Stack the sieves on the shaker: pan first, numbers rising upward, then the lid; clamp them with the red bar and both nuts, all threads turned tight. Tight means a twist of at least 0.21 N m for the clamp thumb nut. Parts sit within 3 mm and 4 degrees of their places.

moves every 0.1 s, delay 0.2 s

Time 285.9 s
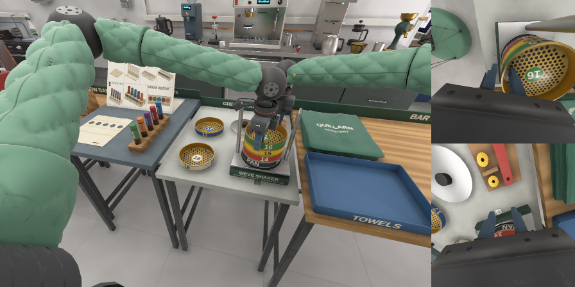C538 R563610424500600500591500458034e624523315 L536602375500600500550500587034e414518381

R499498499 L500496499
R490500503 L500482498e502495499
R479503508 L499469498500499500500e499488496
R463506514 L490471496500494500500
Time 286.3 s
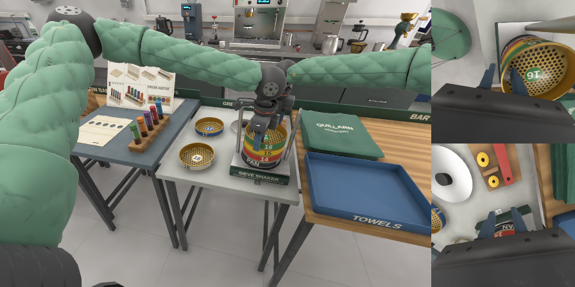C538 R561611424500600500591500458034e622523316 L536600375500600500550500587034e413516381

R451508520 L478482493500487500500
R445509522 L461496493500478500500
R446508522 L450507494500471500500e456509487
R446508523 L450520499500468500500e456514487
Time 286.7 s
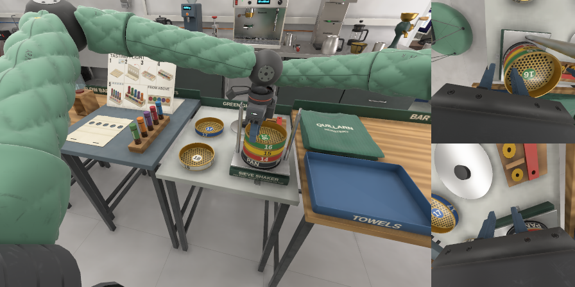C538 R542614433500600500591500458034e606529326 L526592373500600500532500595034e402513377

R448507522 L456530506500468500500e462521490
R452507521 L461537512500467500500e468525492
R456507520 L463539516500467501500e472527493
R467505514 L466537518500470501500e475525493
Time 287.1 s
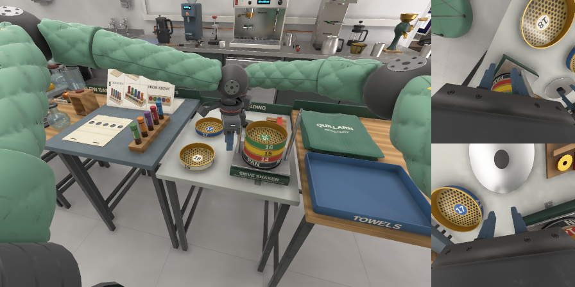C538 R520619444500600500591500458034e583537335 L507605376501600500483500599034e384520371

R479502507 L469532517500473500500e478521492
R492498502 L477521512500480500500
L486510507501488500500
L494504503501494500500
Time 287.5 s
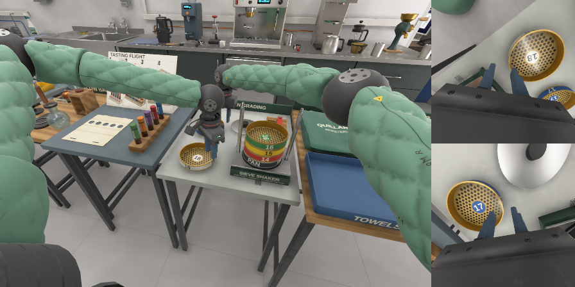C538 R510620448500600500591500458034e571541337 L493619384500600500445500583034e374528367

R501499499
hold
hold
R500498498
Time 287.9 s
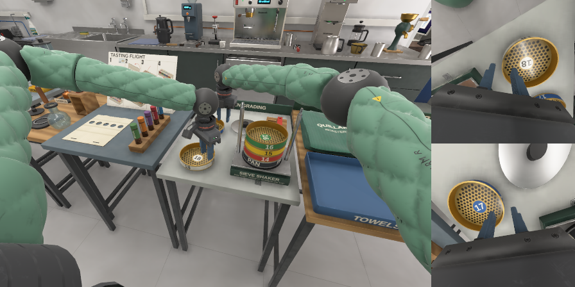C538 R510620449500600500591500458034e570541338 L492620385500600500442500581034e372529366

hold
R501501498 L501501498
R500515498 L500515498
R500529498500500499500 L500529498500501501500
R500532498 L500531499e509511509
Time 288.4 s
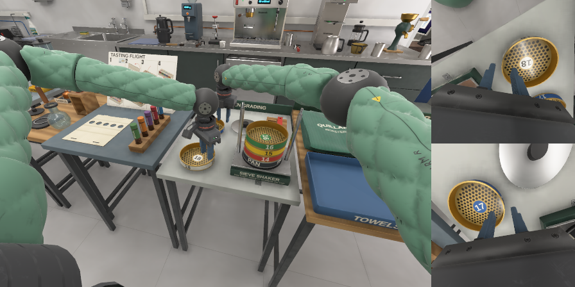C538 R510621449500600500591500458034e570543338 L492621385500600501442500581034e373531367

R501524499500500500500 L500523499500500500500
R501515498 L500515498
R501507498 L500508498
R501501498 L501502498
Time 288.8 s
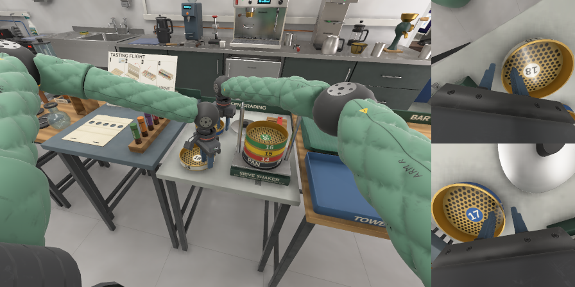C538 R510635448500600500591500458034e569550338 L491634384499600500443500582034e375534369

hold
hold
R500499498500500500466 L500499499500500500466
hold
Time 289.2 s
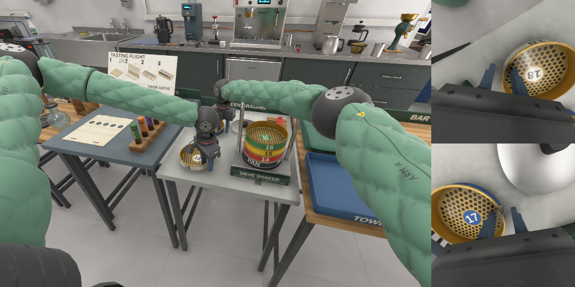C538 R510636449500600500591500458034e569551339 L492636385500600500442500582034e375535369

L500498499
hold
hold
hold
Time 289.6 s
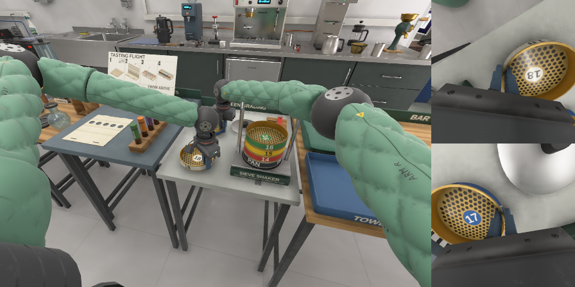C538 R510636448500600500591500458002e568551339 L491636385500600500443500582003e375535369

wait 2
R501490498 L501490499
R503481498500498500500 L501480498500502500500
R511470497500491500500 L500466490500511500500e495489495
R522462496500482501500 L499453482501522501500e492485492
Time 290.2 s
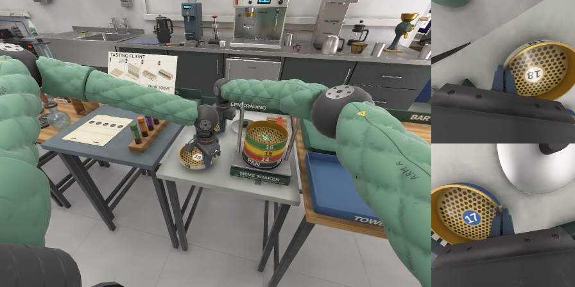C538 R510633448501600500591499459002e569548338 L492632384500600500443500582003e374534368

R532455495500475501500 L500442476501529501500e491483490
R540452495500471501500 L502439472500532501500e492482490
R541451495500470501500 L502438472500533500500e494482490
R541455494500470501500 L501440473500533500500e496485491
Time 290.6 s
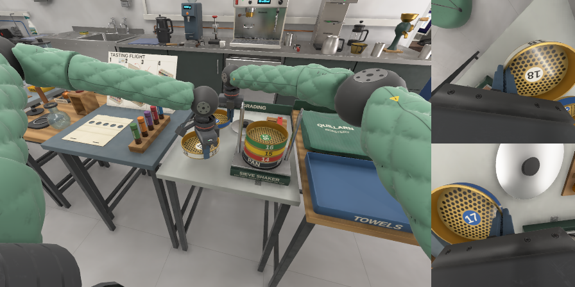C538 R523615447501600500600499494002e582538335 L491610375500600500480500598003e370526363

R540457493500469500500 L501440475500533501500e496483492
R539460492500470500500 L503441478500533501500e500483494
R538460489500470501500 L506440483500534500500e504483496
R536465483500470501500 L511441488500533500500e510482500
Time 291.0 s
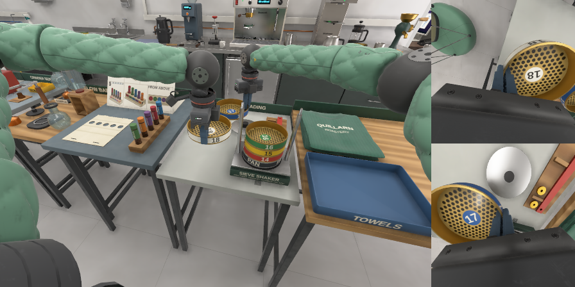C538 R542595444501600500589499545002e596528330 L492581364500600500537500593003e367517359

R533471476500469500500 L520446498500529501500e520480507
R530478468500470500500e533491483 L527454507500523500500e528480512
R521490458499475501500e537494480 L527470510500513500500e526486512
R511499449499481501500 L520483509e521492510
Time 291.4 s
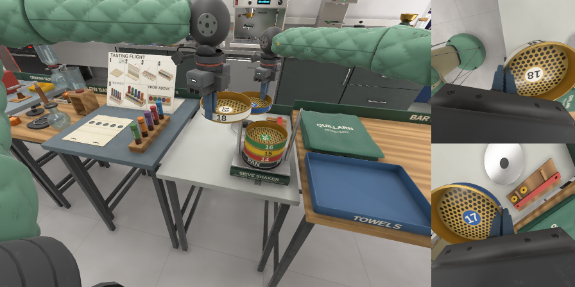C538 R554585434501600501564499577002e613521321 L499562364499600500568501573003e374508360

R502508446499489500500 L511492504
R497511449 L503496500
R494511461
R495508474
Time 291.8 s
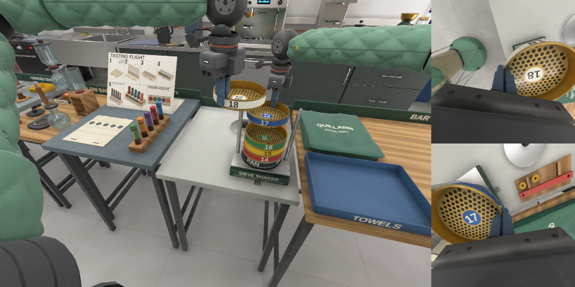C538 R556588413501600501549499587002e629518310 L504558366499600500571501571003e378505362

R497504487
R499501495
hold
hold
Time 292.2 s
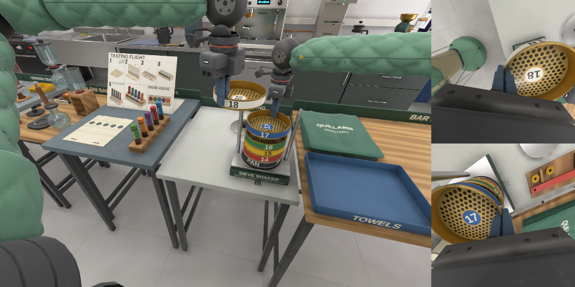C538 R555591407501600500549500587002e633518308 L504558367499600500570501571003e379505362

hold
hold
hold
L500498498
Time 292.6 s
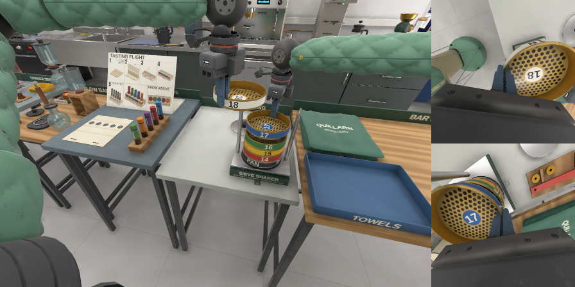C538 R555591407501600500550500587002e633518308 L504558366499600500570501571003e379505362

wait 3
R501503498499500501500
R501509498
R501510499
R500508499
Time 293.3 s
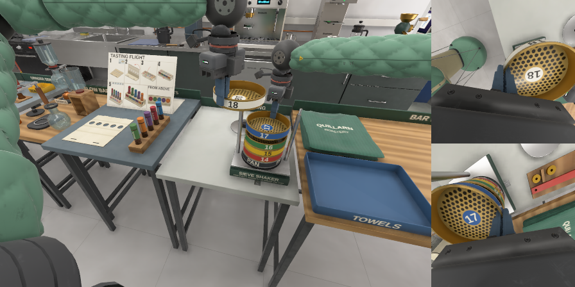C538 R555593407500600500550500587002e633520308 L504558366499600500570501571003e378505362

hold
R500500497
hold
hold
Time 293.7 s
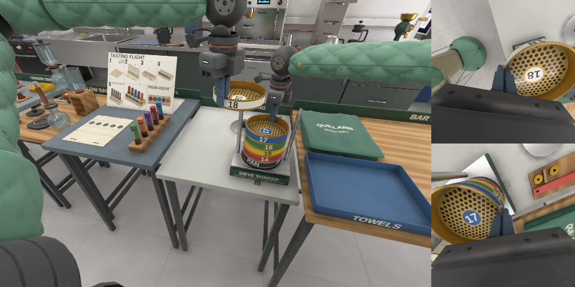C538 R555596406500600500550500587002e633521308 L504558366499600500570501571003e378505362

hold
hold
R500499499500500500532
hold
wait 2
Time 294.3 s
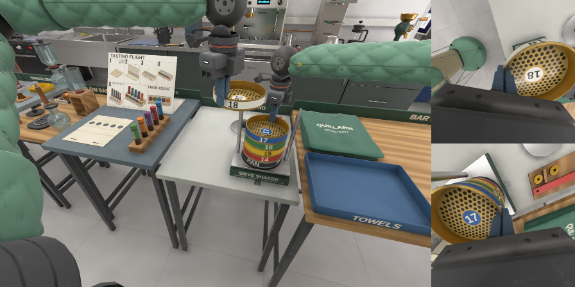C538 R555596407500600500550500587012e633521309 L504558366499600500570501571003e378505362

hold
R501498498
R501489498 L508498498501501499500
R501473499 L520498497
R504468505500504500500e492490502 L534505494501504500500e535493516
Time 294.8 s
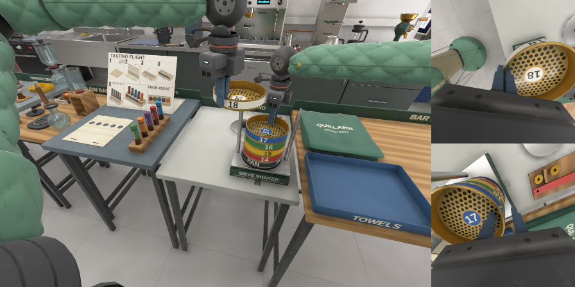C538 R555594406500600499550500587034e634521308 L505558366500600500571500571003e380505363

R510477514500511500500e488494506 L544516490501508500500e546495521
R517490527500519500510e485503512 L544529496500510499500e546505523
R524502541500526500500e480512518 L535539509500510499500e537515523
R526514547500530500500e476519523 L523541524500509499500e525521519
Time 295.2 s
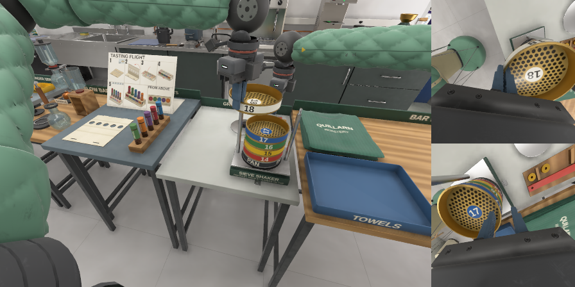C538 R559585414500600499563501578034e630516310 L521565364499600500578500563003e396502371

R525524547501532500500 L513537535501509499500e516525516
R523530543501531499500 L506526534501507499500e510523512
R523536539501532499500 L504515526501505499500e507516509
R522540537501533499500 L503506515501503499500
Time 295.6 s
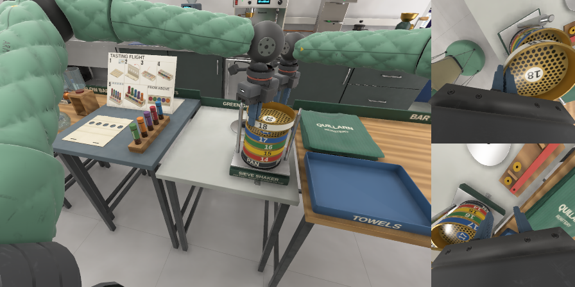C538 R568593431499600499589501546044e620524317 L528580375500600500585500553003e404510376

R521543535501532499500 L502501505
R519542535501531500500
R519539535501530500500 L500497499
R516529528501523499500
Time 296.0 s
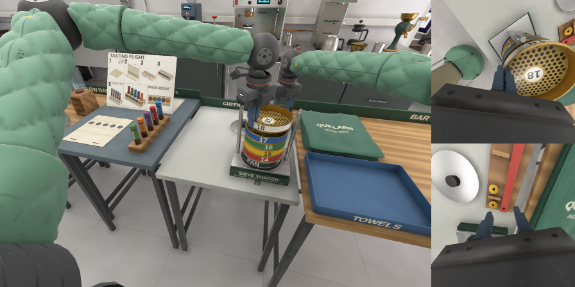C538 R578611448499600499600501500044e608539327 L529584381500600500587500550003e404512377

R512518518501515499500
R508507508501508499500
R504501501
hold
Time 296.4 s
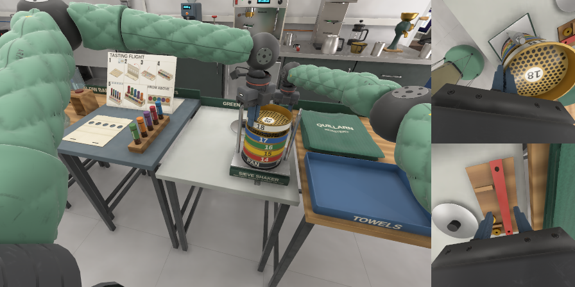C538 R584623459499600499595501470044e595550333 L529584381500600500586500550003e405512376

hold
hold
hold
hold
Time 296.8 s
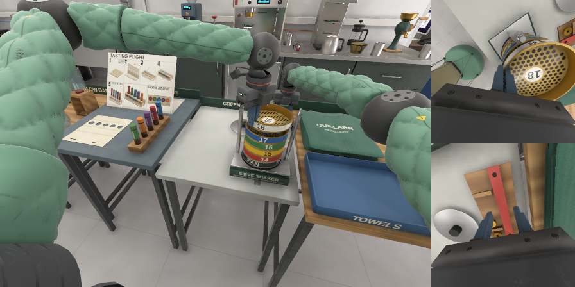C538 R585623460500600499595500469044e594551333 L529584381500600500586500550003e404512377

R499513497 L500503499
R499527497 L500508499
R498530497 L501510500
R501520497501501499500 L501507500
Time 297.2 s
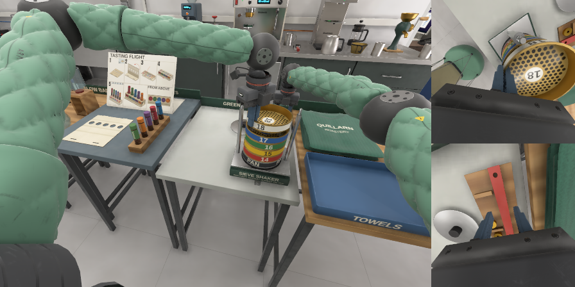C538 R584629460500600499595500469044e592555334 L529586381500600500586500550003e405513377

R500512496
R500506495
hold
L501499498
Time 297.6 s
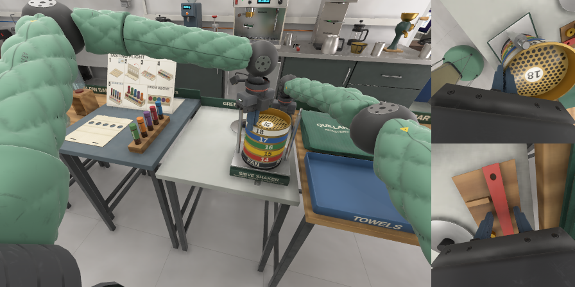C538 R584636460500600500595500468044e592559334 L529588381500600500586500550003e405514377

R500498497500500500460
R500499496500500500460
R500499496500500500460
R501498496500500500474
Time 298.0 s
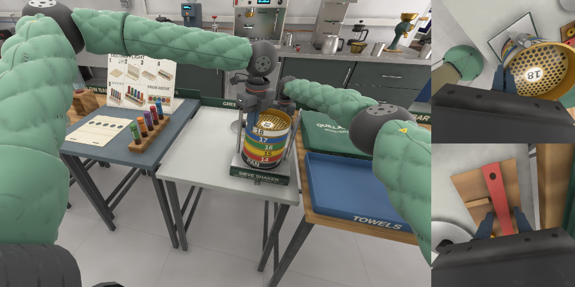C538 R584637460500600500595500468025e591559334 L529588381500600500586500550003e405514377

hold
hold
L500499499500500500531
hold
hold
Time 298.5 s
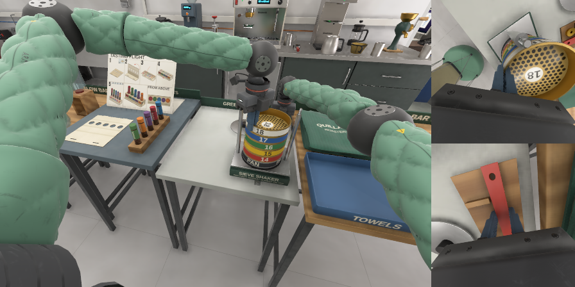C538 R584637461500600500595500468025e591559334 L529588381500600500586500550009e405514377

hold
R500493495 L501490498
R500484496 L501474498e503492498
R500472492500502500500 L505467502e507488498
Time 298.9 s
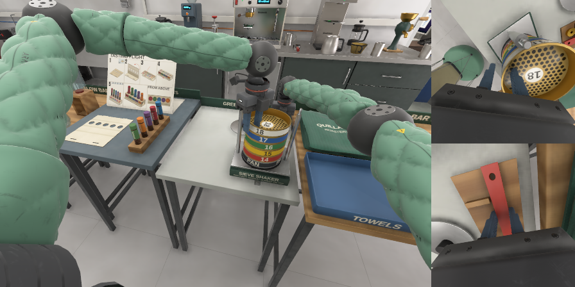C538 R584637460500600500595500468025e591559334 L529588381500600500586500550034e405514377

R499463484501505500500 L513471509
R503459475501512501500 L521479521500503501522
R507458465500524501500 L528483536500510501500e533503510
R513458457499533501500e541462477 L527490548500515500500e533508511
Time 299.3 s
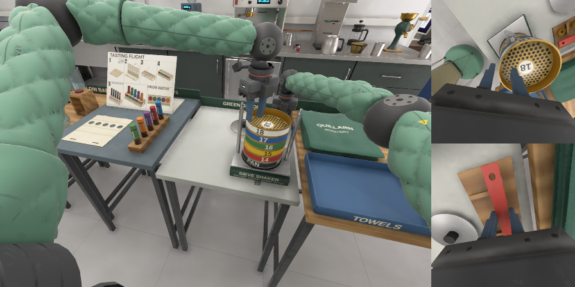C538 R584623455500600501591500459025e605546329 L535576386500600500587500549034e410509377

R519462452499537501500 L518500554501517499500e528515512
R524467449499538500500 L507511557501517500500e521523513
R529475449499537500500 L498522554501517500500e516526512
R535481449500537500500 L492530552501518500500e512528511
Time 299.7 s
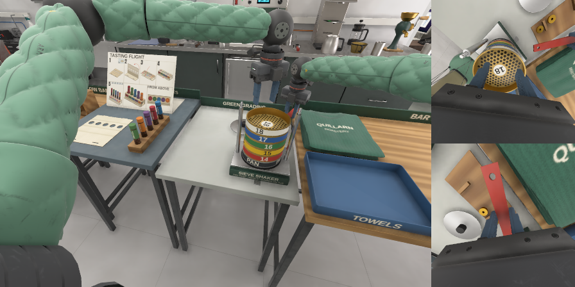C538 R589609438500600501564501423025e626525314 L543574406500600500596500529056e419512381

R538485449500536501500 L489535548501518500500e510530511
R537486450499536501500 L488539545501518500500e511532511
R533487451499535501500 L488541544501518500500e512533510
R526488457499530500500 L490544544501518500500e517533510
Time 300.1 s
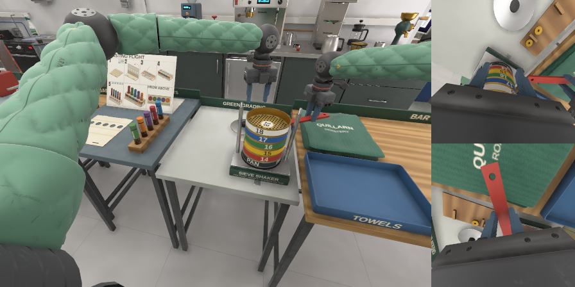C538 R604602416500600501515501401025e644513295 L540588429500600500600500503056e421523384

R516489469499520500500 L494544542501518500500e522534510
R508492482500512500500 L498544540501517500500e528534510
R503496492 L502543538500516500500e533535509
L504534531501514500500e532528507
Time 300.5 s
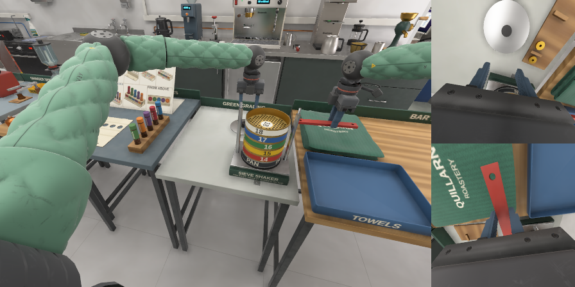C538 R613598400500600501475501403025e651506283 L537610450500600500596500473056e427535388

L505525522501510500500
L503511511501505500500
L502503503
L500499500501501499500
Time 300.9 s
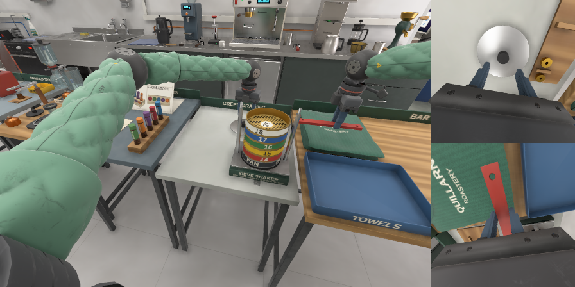C538 R613598400500600500474500403025e651506282 L539621460500600499591500459056e435543389

hold
L499499499
hold
hold
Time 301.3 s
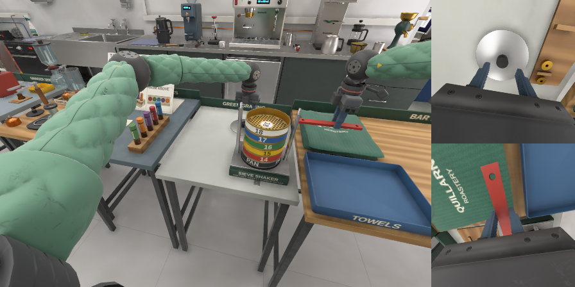C538 R613598400500600501474501403025e651506283 L539622461500600500591500458056e435543390

hold
L499513498
L498527498500499501500
L498530498e515519502
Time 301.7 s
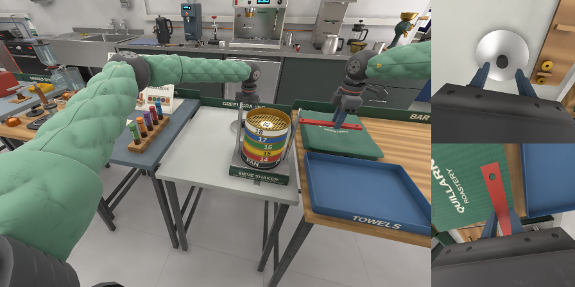C538 R613598400500600501474501403025e651506283 L539626461500600500591500458056e435544390

L500521499
L500512499
L500507498
L500502498
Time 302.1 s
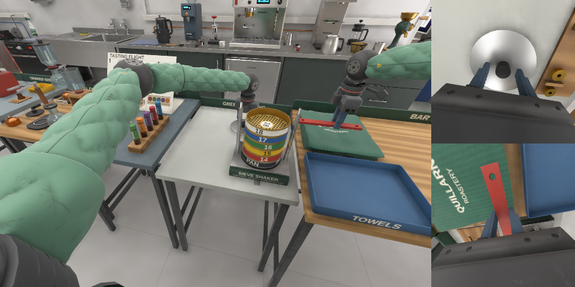C538 R613598400500600500474500403025e651506282 L539635461499600500591501459056e436549390

hold
hold
L500498499500500500460
L500498499500500500460
L500498499500500500460
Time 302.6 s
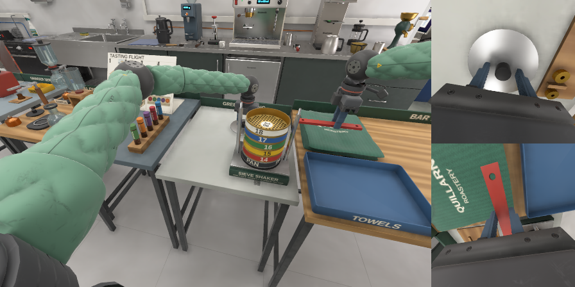C538 R613598400500600500474500403025e651506283 L539636461500600500591500459056e436550390

L500498499500500500469
hold
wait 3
L500491498
L500482497
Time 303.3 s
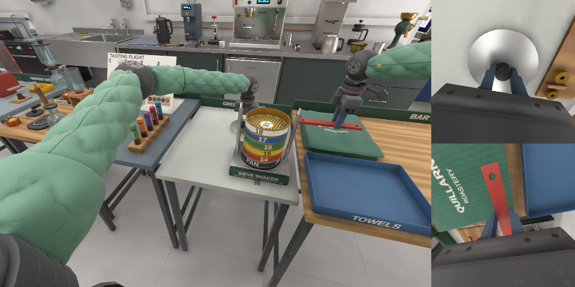C538 R613598400500600500474500403025e651506283 L539636461500600500591500459031e436550390

L502469491500499500500
L504458483500498500500e503484499
L508448477500498500500e503478498
L510441475500497500500e505477498
